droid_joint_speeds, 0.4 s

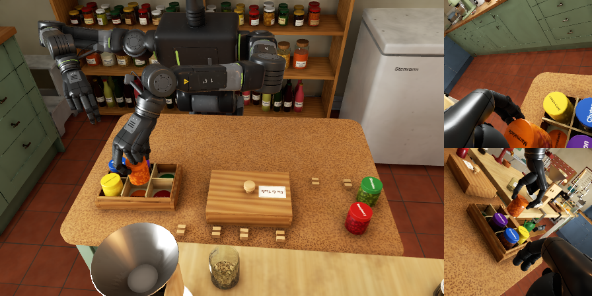R joints 45 97 -17 131 101 -52 8, 400 -283 993, 17 12 -98, 81 55 21, 63, tips 15 8 125, 24 85 126, 7 86 126, -10 40 66, -22 39 60. L joints 111 7 -84 66 83 -68 25, 612 -80 1004, 0 1 -100, -80 60 0, 45, tips 15 -16 124, 24 -76 125, 5 -76 125, -10 -43 56, -22 -42 51. Torso joints 191. Base. Camera 1209 225 1590, -75 -10 -66, -11 99 -3

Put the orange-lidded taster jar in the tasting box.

[0.01, 0.00, 0.01, 0.00, 0.01, -0.01, 0.00, 0.35, 0.000, 0.000, 0.000, 0.000, 0.000, 0.000, 0.000, 0.000, 0.000, 0.000, 0.000, 0.000, 0.000, 0.000, 0.000, -0.03, -0.07, -0.10, -0.03, -0.01, 0.11, 0.05, 0.68, 0.000, 0.000, 0.000, 0.000, 0.000, 0.000, 0.000, 0.000, 0.000, 0.000, 0.000, 0.000, 0.000, 0.000, 0.000, -0.002, 0.000, 0.000, 0.000]
